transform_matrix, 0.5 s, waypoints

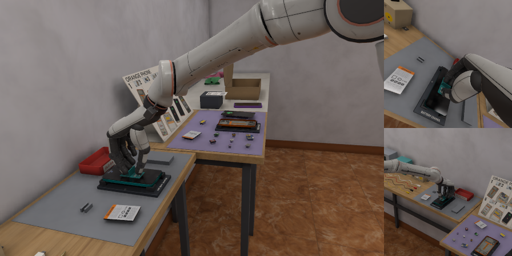R 769 63 53, 3 0 -100, 90 43 3, 18, tips 21 47 176, 30 86 178, 6 86 178, -18 87 173, -39 90 155. Camera 199 419 409, 63 -69 -35, -75 -66 -5
matrix: -0.429 0.903 0.027 0.769 0.903 0.429 0.003 0.063 -0.009 0.026 -1.000 0.053; gripper: 0.018; thumb: 0.021 0.047 0.176; index: 0.030 0.086 0.178; middle: 0.006 0.086 0.178; ring: -0.018 0.087 0.173; little: -0.039 0.090 0.155

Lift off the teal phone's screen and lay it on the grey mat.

matrix: -0.429 0.903 0.028 0.769 0.903 0.429 0.003 0.063 -0.009 0.026 -1.000 0.052; gripper: 0.003; thumb: 0.021 0.054 0.176; index: 0.030 0.078 0.178; middle: 0.006 0.076 0.178; ring: -0.018 0.077 0.173; little: -0.039 0.078 0.155
